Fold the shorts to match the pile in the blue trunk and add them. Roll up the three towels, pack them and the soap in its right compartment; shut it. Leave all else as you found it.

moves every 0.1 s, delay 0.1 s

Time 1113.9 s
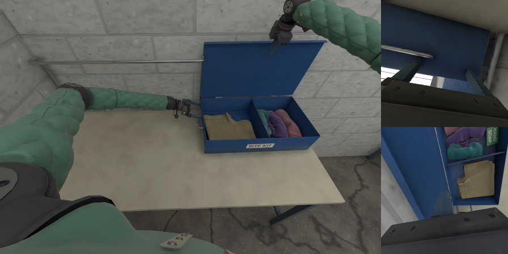C550 R600594450499597526504526403000e644553314 L518687442593536504495499600110e390598364 E520549

hold
hold
hold
hold
hold
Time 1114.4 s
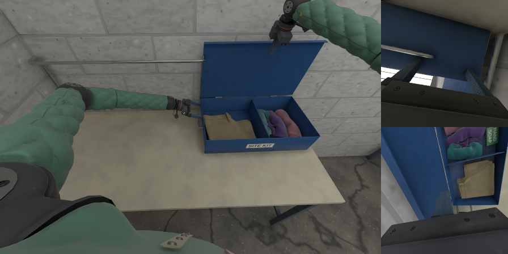C550 R600594450499597526504526403000e644553314 L518687442593536504496499600110e391598364 E520549

hold
hold
hold
hold
hold
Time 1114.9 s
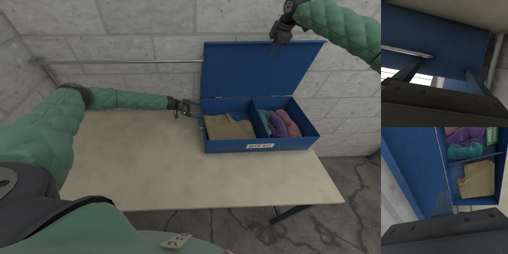C550 R600594450499597526504526403000e644553314 L518687442593536505495499600110e390598364 E520549

hold
hold
L531496496
L532496495
L533496495
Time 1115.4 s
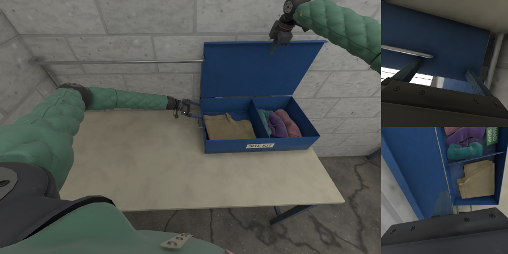C550 R600594450499597526504526403000e644553314 L518687442593536504496499600110e391598364 E520549

L534497495
hold
hold
hold
hold
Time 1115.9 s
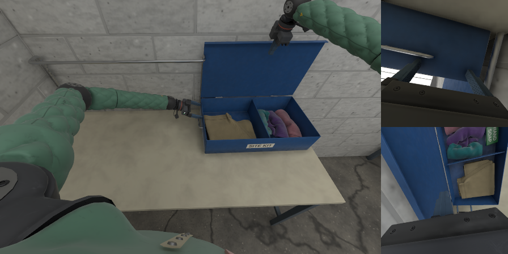C550 R600594450499597526504526403000e645553314 L519687442593536504496499600110e391598364 E520549

hold
hold
hold
hold
hold
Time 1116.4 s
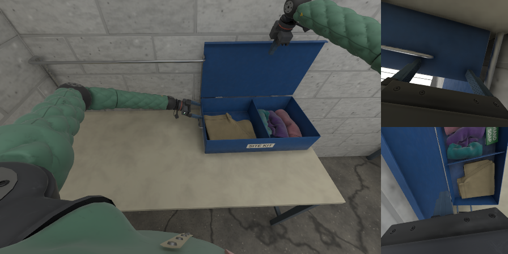C550 R600594449499597526504526403000e645553314 L519687442593536504496499600110e391598364 E520549

hold
hold
hold
hold
hold
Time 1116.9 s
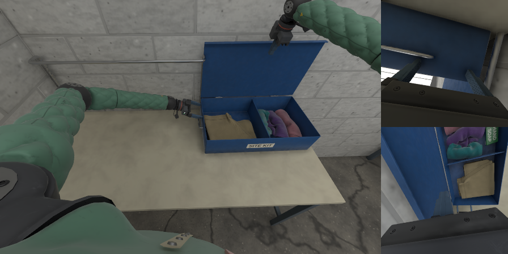C550 R600594449499597526504526403000e645553314 L519687442593536504495499600110e391598364 E520549

L534496495
L535496495
hold
R502499497 L501498498500500500500 B500500500
L501498498
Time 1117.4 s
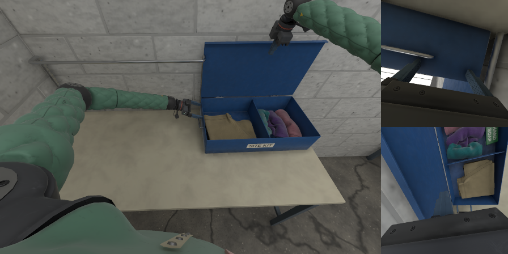C550 R600594449499597526504526403000e645553314 L519687442593536504496499600110e392598364 E520549

hold
hold
hold
hold
hold
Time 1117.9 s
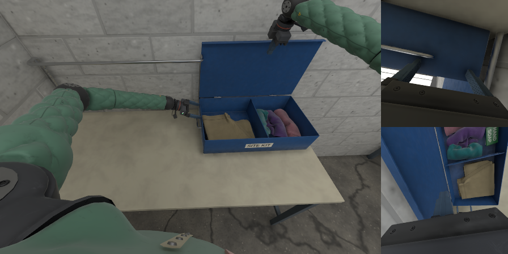C550 R598594450499597526504526403000e641552314 L515687442593536505495499600110e387598364 E520549

hold
hold
hold
hold
hold
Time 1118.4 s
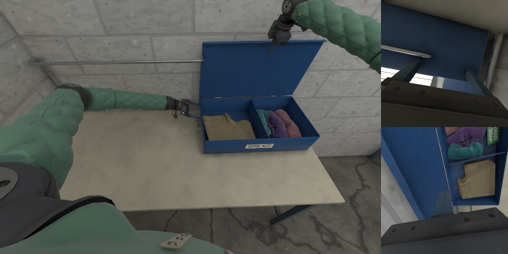C550 R598594449499597526504526403000e641552314 L515687442593536504496499600110e387598364 E520549

hold
hold
hold
hold
L502498498
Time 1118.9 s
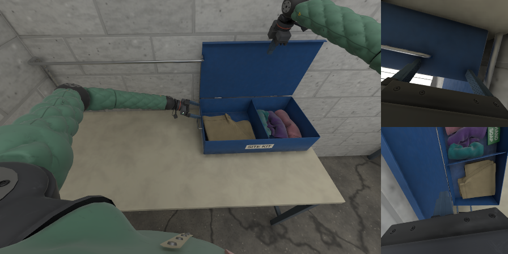C550 R598594449499597526504526403000e642552314 L515687442593536504496499600110e387598364 E520549

L501498498
L499498498
L498498498500500499500
L497498498
L496498498
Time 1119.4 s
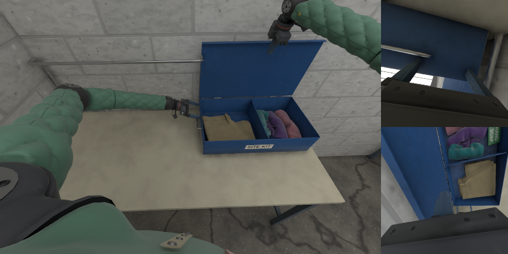C550 R598594449499597526504526403000e641552314 L514687442594535504496499600110e386598363 E520549

L495498498
L495498497500500499500
L495498497
L496498498
L497498498
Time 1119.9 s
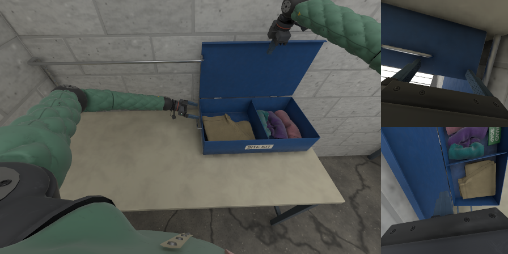C550 R598594449499597526504526403000e641552314 L512687441594534504496500600110e384598362 E520549

L497498498
hold
hold
hold
hold
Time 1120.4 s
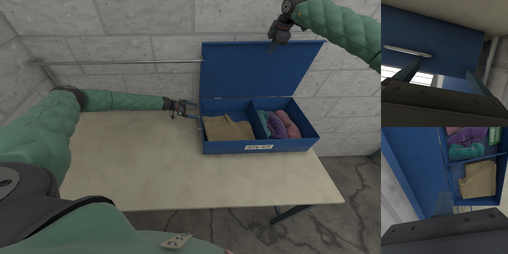C550 R598594449499597526504526403000e641552314 L511687441594534504496500600110e383598362 E520549

hold
hold
hold
hold
hold
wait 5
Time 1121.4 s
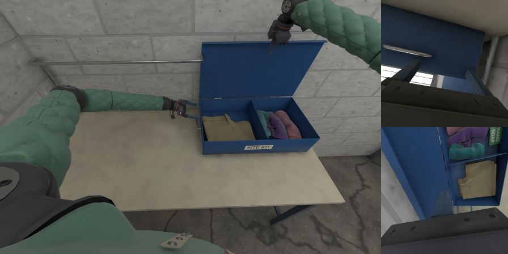C550 R598594449499597526504526403000e641552314 L511687441594534504496500600110e383598362 E520549

hold
hold
hold
hold
hold
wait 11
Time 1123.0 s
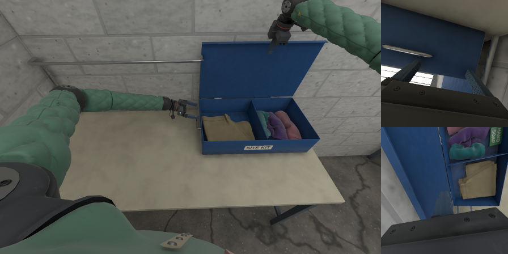C550 R598594449499597526504526403000e641552314 L511687441594534504496500600110e383598362 E520549

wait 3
L497498496506503499493
L494498493513505499500
L492499492516506500494
L492498492516506500494
L492498492517506500494
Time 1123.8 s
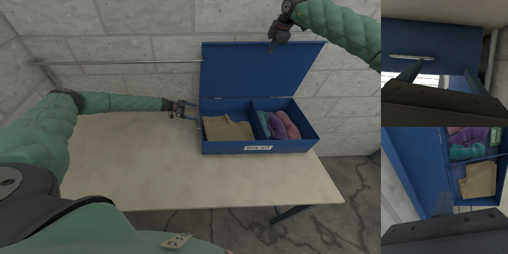C550 R598594449499597526504526403000e641552314 L508687439594533503503483598097e381600360 E520549

L493500491517506500494
L495499492517505500494
L495499492516505499494
L495498492516506499494
L496499491517506500494
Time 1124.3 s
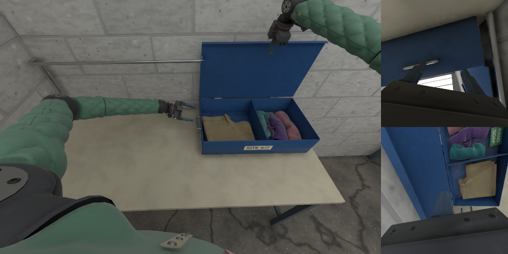C550 R598594449499597526504526403000e641552314 L505687436595531503512454588082e376603355 E520549

L498499491517505500494
L499499491516505499494
L499499490516505499494
L499499490517505500494
L500499490517505500494
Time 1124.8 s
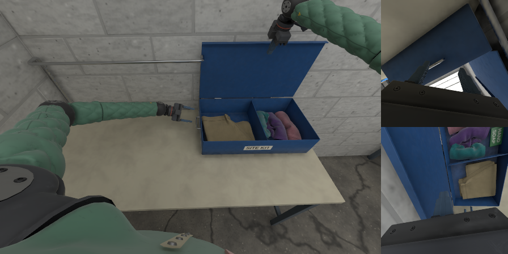C550 R598594449499597526504526403000e641552315 L504687432595530503519431569067e373607351 E520549

L500499490517506499494
L500499490517505499494e506511498
L499500490517505499494
L500500491517505499494
L500501490517505499494
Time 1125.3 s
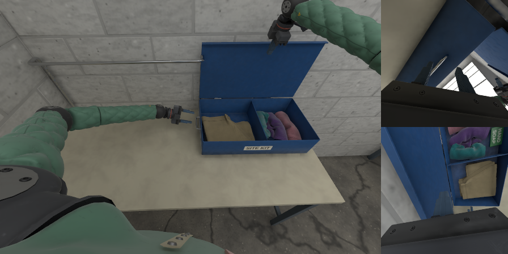C550 R598594450499597526504526403000e641552315 L503688427596527503524413543052e370611347 E520549

L500501489517504499493
L500501489516504499494
L501503488516505500494
L504504489516504500493
L517506490514503500500
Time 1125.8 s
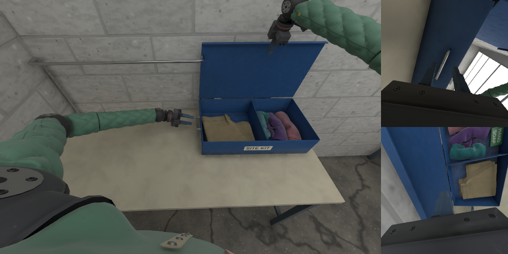C550 R598594450499597526504526403000e641553315 L503690423597526503525404513036e369616343 E520549

L528508492509503500500
L524505496505502500500
hold
hold
R499497498
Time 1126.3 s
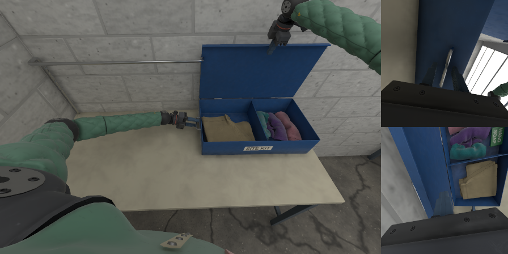C550 R598595450499597526504526403000e641553315 L511693420597525503525403501036e373622342 E520549

hold
hold
hold
hold
hold
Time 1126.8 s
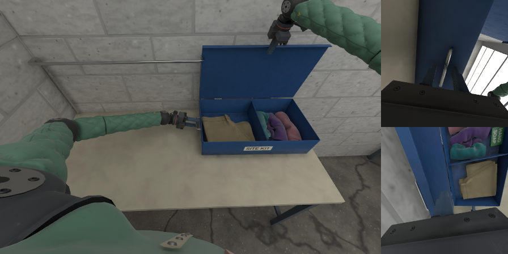C550 R598594450499597526504526403000e641552315 L511693421597525503525403501036e373622342 E520549

hold
R500493498502500500500 L500498498500500500491
R500487499505500500500
R500484499506500500500
R501485499506501501500
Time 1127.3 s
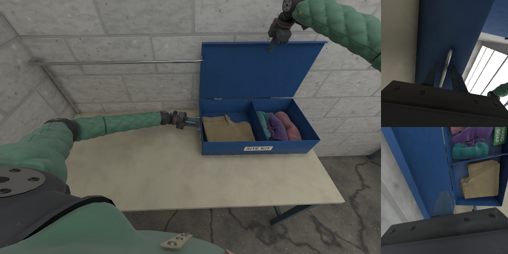C550 R597592450499595530504530405000e642552314 L511693420597525503525403501027e373621342 E520549

R501485500506501501500 L501498499500500500491
R501486501506500501500
R499488505507500500500 L501498499500500500492
R497491508508500500500
R495491510508500500500 L500499499500500500496
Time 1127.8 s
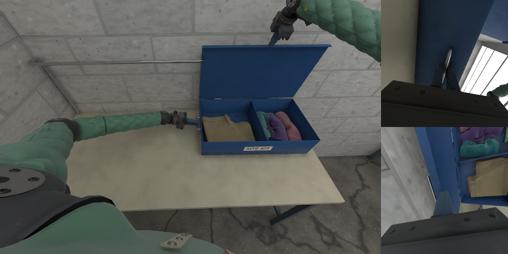C550 R597585452499591540503540409000e645551312 L511693421597525503525403502010e373622342 E520549

R496491510508500501500
R496491510508500501500
R497492509508500500500 L500499499
R498494505505500500500 L500499498500499501497
L500499498499499501497
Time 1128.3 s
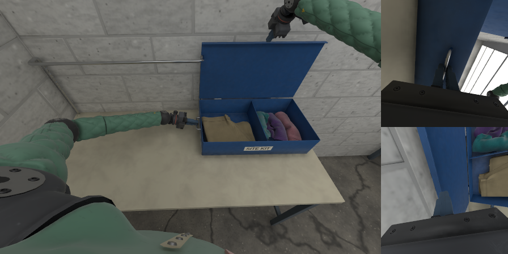C550 R595582458498585552503552415000e645551312 L511693421597525503525403501008e373622342 E520549

hold
L500499498499500500497
L500499498499500500497
L500499499499500500497
hold
hold
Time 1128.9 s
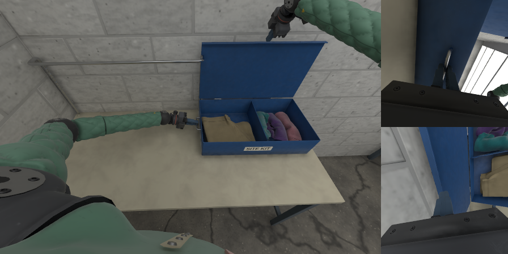C550 R595582458498585553503553415000e645551312 L511693421597525503525403501008e373622342 E520549

R501498498
hold
hold
hold
R501499498 L500499499500499500497
L498499499
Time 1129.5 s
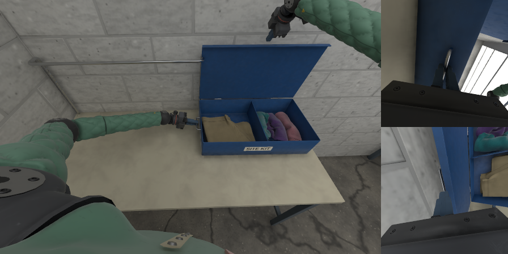C550 R595582458498585553503553415000e645551312 L511693421597525502525403501008e373622343 E520549

L495499499
L491499498499500501500
L488499499
R500497497 L485499499
L482500498
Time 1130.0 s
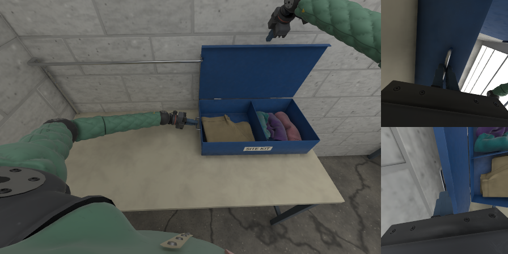C550 R595582458498585553503553415000e644551312 L510692420597525502525403501008e372621342 E520549

L480500497
L480501496
L479502494
L479502493499500502497
L490498493
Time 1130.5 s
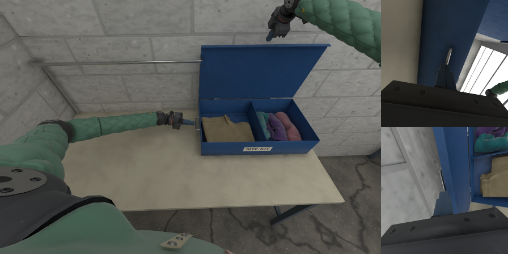C550 R594582458498585553503553415000e644551312 L503693419597525503525403501000e367620339 E520549

hold
hold
hold
hold
hold
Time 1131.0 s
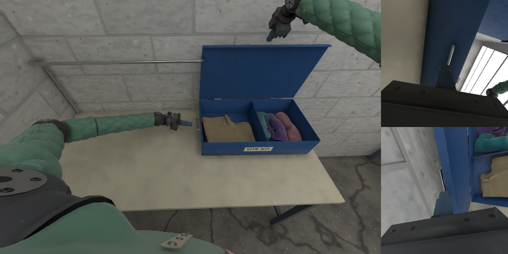C550 R595582458498585553503553415000e645552312 L502693418597526503526403502000e366619339 E520549

hold
R500499479499500500500 L498495505
R501502461497500500500 L498493513
R504504451495500500500 L499491517
R503507453494500500500 L500491516
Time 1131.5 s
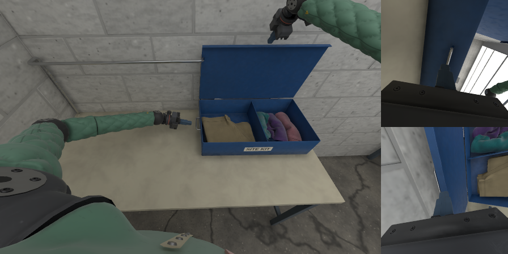C550 R595582451498586551503551414000e651552307 L501692420597526503526403502000e367618339 E520549

R502513456494500500500 L499492517
R500520459493500500500 L499493517
R499525463493500500500 L499494518
R500528466493500500500 L500494517
R500532468493500500500e506514492 L502495517
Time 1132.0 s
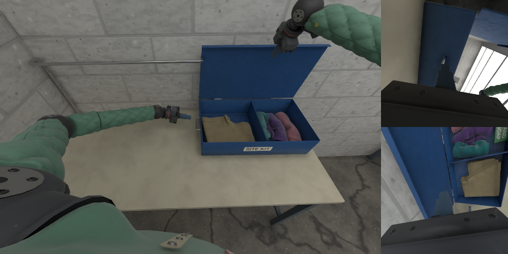C550 R595590430499591542503542409000e660555298 L500689430597526502526403501000e370617344 E520549

R502532470494500500500e505512493 L505495516
R501534472494500500500 L509495515501499500500
R501536472494500500500 L512496514
R500537474494500500500 L513496513
R501536475494500500500 L512496512
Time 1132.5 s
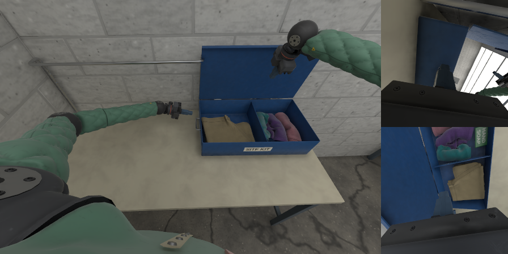C550 R595609415499595532503532405000e665562291 L503688439597526503526403501000e377618348 E520549

R501536476494500500500 L509497507
R501537475493500500500
R500537475493500500500e499514499
R500536475493500500500e498514500
R501535475494500500500 L500498498
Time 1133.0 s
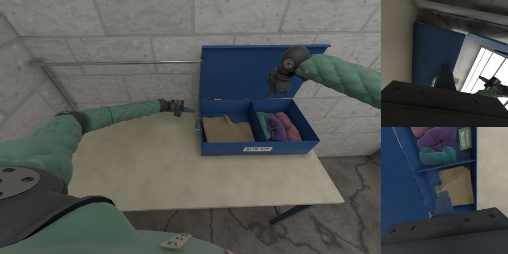C550 R595628403499598521503521402000e667569286 L506687443597526503526403501000e380619350 E520549

R501535476493500500500
R502536477493500500500
R501537478493500500500
R501538478493500499500
R500540479494500499500
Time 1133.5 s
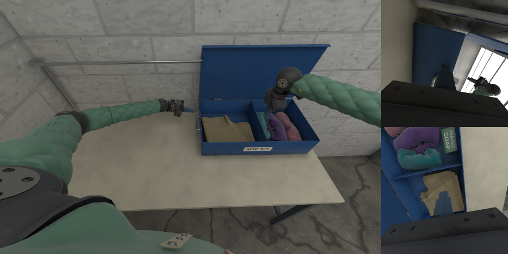C550 R595647392499600509503509400000e668577283 L506687443597526503526403501000e380619350 E520549

R500541482495500500500e493519503
R501542485496500500500e492519504
R501544489e491521504
R501546492499500500500
R501546495
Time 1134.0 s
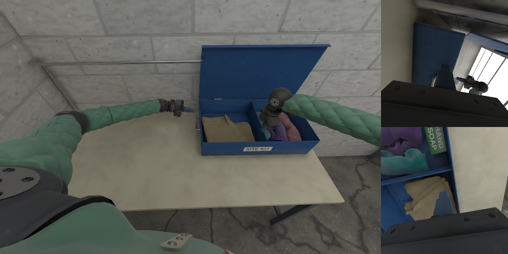C550 R595670384500600501503501400000e666586282 L506687443597526503526403501000e380619350 E520549

R501543496
R500526497
R500509498
hold
hold
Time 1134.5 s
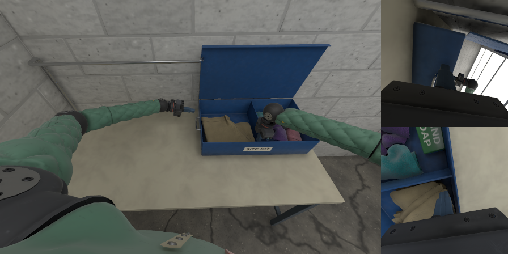C550 R595687383500600500503500400000e663594282 L506687443597526503526403501000e380619350 E520549

R501498494
R501498490
R501499488
R501499488
R501499488
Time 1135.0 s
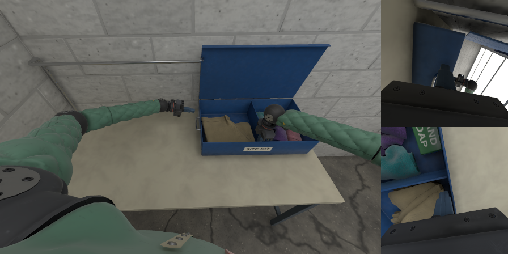C550 R596687380500600500503500400000e665594280 L506687443597526503526403501000e380619350 E520549

R501499488
R500499484
R500499480
R500499476e502500497
R501499476
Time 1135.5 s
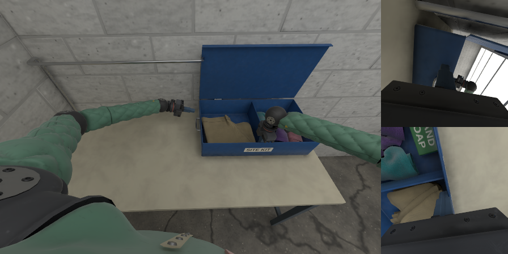C550 R596687375500600501502501400000e667594274 L506687441597526503526403501000e380618348 E520549

R501499478
R501499480
R501499483
R501499483
hold
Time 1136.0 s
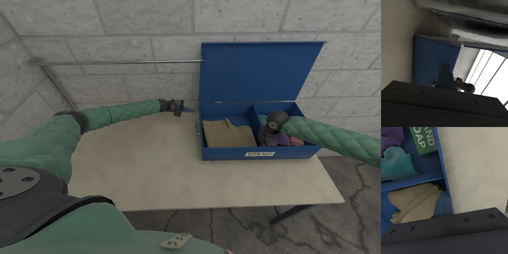C550 R596687370500600502503502400000e670593272 L506686442597526503526403501000e380618349 E520549

R500499487
hold
hold
hold
hold
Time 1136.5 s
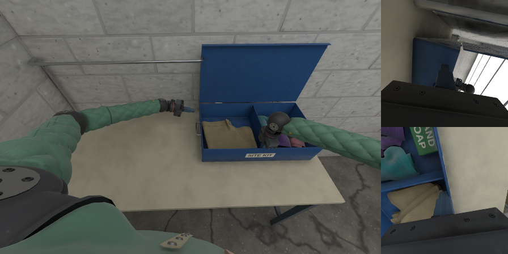C550 R596687368500600501503501400000e670593271 L506686442597526503526403501000e380618349 E520549

hold
hold
hold
hold
hold
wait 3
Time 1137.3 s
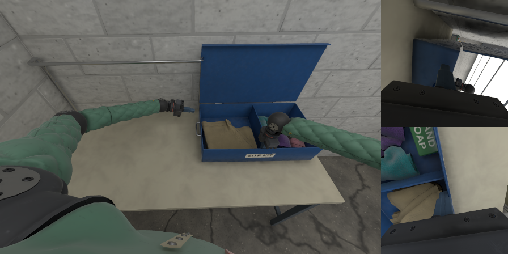C550 R596687368500600501503501400000e670593271 L506687442597526503526403501000e380618350 E520549

hold
hold
hold
hold
hold
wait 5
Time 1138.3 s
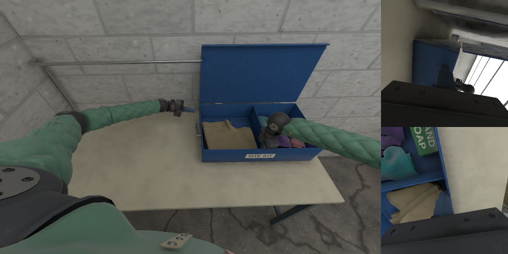C550 R596687368500600500503500400000e670593272 L506687443597526503526403501000e380619350 E520549

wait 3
R500486504 L502498498
R500472508 L504498498
R500461506 L504498499
R501460497e504483503 L504498499
R502459489501500500500e507482497 L504498499
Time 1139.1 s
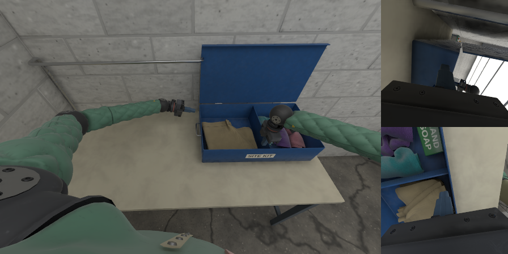C550 R596676370500600500503500400000e671590272 L507687443597526503526403501000e381619350 E520549

R503461483502500500500e510484490 L505498498
R503465478503500500500e511487485 L505498498
R504468475503500501500e512487482 L505498498
R505469473504500501500 L504498499
R505471471504500500500 L504498500
